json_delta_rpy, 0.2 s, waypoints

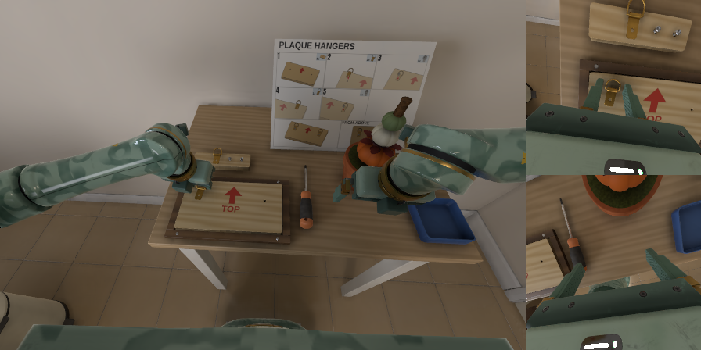R 374 -209 118, 29 -3 -96, -9 -100 0, 110. L 458 174 40, 31 -3 -95, -13 -99 -1, 36. Base. Head 1 54. Camera 140 2 515, 59 1 -80, 2 -100 0

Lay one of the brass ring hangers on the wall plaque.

{"left": {"position": {"x": 1.4, "y": 0.0, "z": -6.5}, "rotation": {"roll": 0.0, "pitch": -0.1, "yaw": 0.0}}, "base": {"forward": 0.2, "left": 0.0, "turn_left": 0.0}}
